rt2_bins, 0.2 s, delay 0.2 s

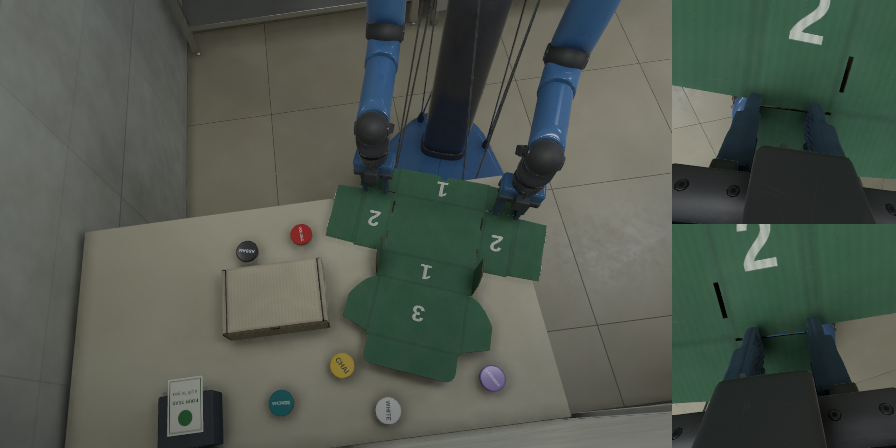R 404 -166 41, 10 8 -99, 0 -100 -8, 40. L 405 162 42, 10 -8 -99, -1 -100 8, 40. Base. Camera 975 -57 1159, -37 -15 -92, -24 97 -7

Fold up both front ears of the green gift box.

0 127 128 128 128 130 128 146 127 128 128 128 128 128 146 128 128 128
